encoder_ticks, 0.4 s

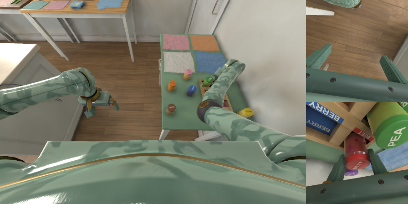R joints 43 -8 47 72 125 76 159, 566 -463 887, 38 -33 -86, 65 76 -1, 48. L joints 53 60 -71 131 100 -110 103, 322 242 964, 0 0 -100, -1 100 0, 110. Torso joints 416. Base. Head 0 62. Camera 106 0 1434, 47 0 -88, 0 -100 0
2538,1955,2587,2862,3475,2917,3852,48,2649,2728,1244,3535,3182,798,3224,110,416,0,0,2048,2048,2752

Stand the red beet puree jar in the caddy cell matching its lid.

2536,1958,2591,2847,3480,2899,3862,38,2649,2728,1244,3535,3182,798,3224,110,416,0,0,2048,2048,2752
